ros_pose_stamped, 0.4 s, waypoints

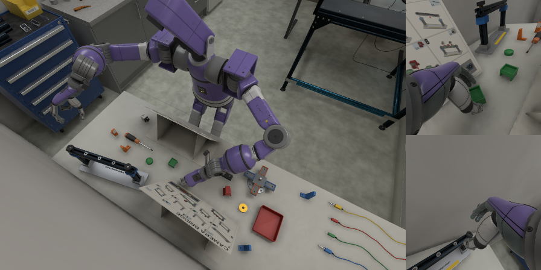R 576 -300 403, 33 15 -93, 73 -67 15, 54, tips 15 12 124, 24 81 125, 6 82 125, -10 40 66. L 445 160 39, -17 -30 -94, -88 48 0, 55, tips 15 -13 124, 23 -82 125, 6 -82 125, -10 -40 66. Base. Camera 725 393 1063, -45 -25 -85, -50 87 1
right_pose: {position: {x: 0.5756, y: -0.3002, z: 0.4027}, orientation: {x: 0.895, y: 0.407, z: 0.183, w: 0.001}}
right_gripper: {position: 0.0542}
right_thumb: {thumb_x: 0.0151, thumb_y: 0.0121, thumb_z: 0.1238}
right_index: {index_x: 0.0236, index_y: 0.0810, index_z: 0.1251}
right_middle: {middle_x: 0.0064, middle_y: 0.0815, middle_z: 0.1250}
right_ring: {ring_x: -0.0103, ring_y: 0.0403, ring_z: 0.0661}
left_pose: {position: {x: 0.4449, y: 0.1595, z: 0.0389}, orientation: {x: 0.503, y: -0.846, z: 0.088, w: 0.151}}
left_gripper: {position: 0.0547}
left_thumb: {thumb_x: 0.0152, thumb_y: -0.0125, thumb_z: 0.1242}
left_index: {index_x: 0.0235, index_y: -0.0819, index_z: 0.1254}
left_middle: {middle_x: 0.0058, middle_y: -0.0825, middle_z: 0.1253}
left_ring: {ring_x: -0.0098, ring_y: -0.0401, ring_z: 0.0661}
base: {forward: 0.0000, left: 0.0000, turn_left: 0.000}

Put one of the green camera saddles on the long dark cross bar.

right_pose: {position: {x: 0.5755, y: -0.3003, z: 0.4024}, orientation: {x: 0.895, y: 0.407, z: 0.183, w: 0.001}}
right_gripper: {position: 0.0544}
right_thumb: {thumb_x: 0.0152, thumb_y: 0.0119, thumb_z: 0.1238}
right_index: {index_x: 0.0236, index_y: 0.0812, index_z: 0.1251}
right_middle: {middle_x: 0.0064, middle_y: 0.0816, middle_z: 0.1250}
right_ring: {ring_x: -0.0103, ring_y: 0.0404, ring_z: 0.0662}
left_pose: {position: {x: 0.4439, y: 0.1575, z: 0.0246}, orientation: {x: 0.504, y: -0.847, z: 0.090, w: 0.147}}
left_gripper: {position: 0.0574}
left_thumb: {thumb_x: 0.0154, thumb_y: -0.0111, thumb_z: 0.1243}
left_index: {index_x: 0.0235, index_y: -0.0823, index_z: 0.1254}
left_middle: {middle_x: 0.0056, middle_y: -0.0829, middle_z: 0.1254}
left_ring: {ring_x: -0.0098, ring_y: -0.0401, ring_z: 0.0663}
